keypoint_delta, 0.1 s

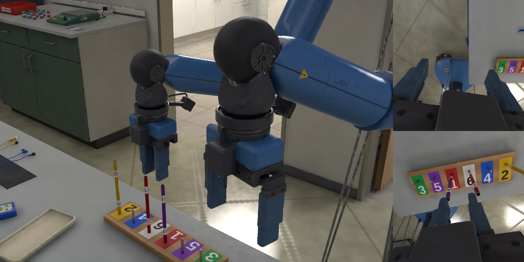R -93 470 843, 0 100 1, -73 0 68, 32. L 55 351 506, 0 100 0, -58 0 81, 94. Base. Camera 669, 0 41 91, 100 1 0

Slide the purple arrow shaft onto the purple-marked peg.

R514501488500500498500501498 L500500500 B500500500
